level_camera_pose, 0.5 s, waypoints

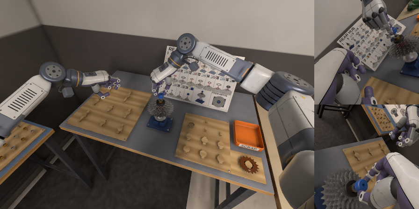R 15 399 495, 0 100 4, -97 1 -25, 8, tips 15 31 124, 15 63 125, 7 45 63, -10 43 56, -22 42 51. L -192 395 496, 35 91 21, -77 41 -48, 16, tips 17 -25 106, 17 -69 108, 6 -43 74, -10 -40 66, -21 -39 60. Base. Head -17 43. Camera 592, 0 69 73, 100 0 0
R504600374500600504403501475008t500500500i500500500m500500500r500500500l500500500 L452599374535591521423541452016t500500500i500500500m500500500r500500500l500500500 B500500500 E500500

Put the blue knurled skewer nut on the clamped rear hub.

R505600374503600503409501542000t503523491i504477491 L452599374535591521422541452016m500500499r500500499 E501500
